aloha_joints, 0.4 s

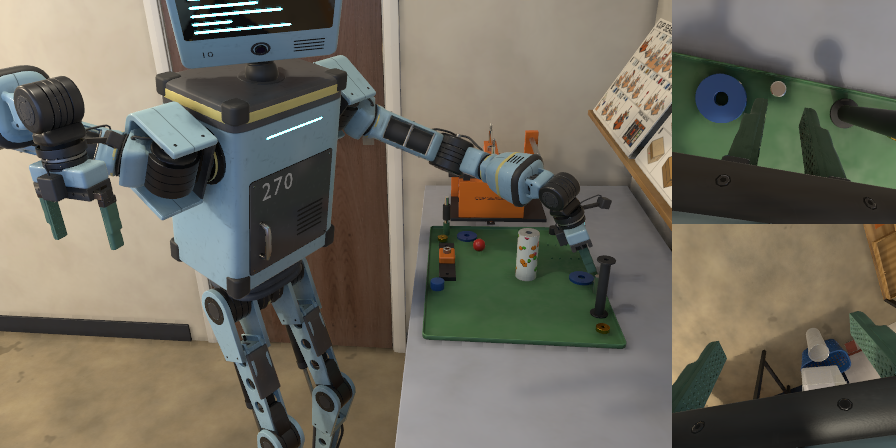R joints 71 138 -40 128 -54 98 -102, 126 -498 1234, 0 1 -100, 97 26 1, 110. L joints 58 43 -47 65 42 -69 -136, 601 471 872, 36 21 -91, 49 -87 -1, 30. Torso joints 506. Base. Camera 990 -883 1627, -60 68 -43, 77 64 -7
[1.021, 0.744, -0.815, 1.127, 0.726, -1.211, -2.381, 0.27, 1.242, 2.400, -0.691, 2.242, -0.950, 1.706, -1.778, 1.00, 0.506, 0.000, 0.000, 0.000]

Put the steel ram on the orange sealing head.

[1.019, 0.730, -0.819, 1.084, 0.720, -1.173, -2.395, 0.27, 1.241, 2.400, -0.692, 2.242, -0.950, 1.705, -1.778, 1.00, 0.506, 0.000, 0.000, 0.000]
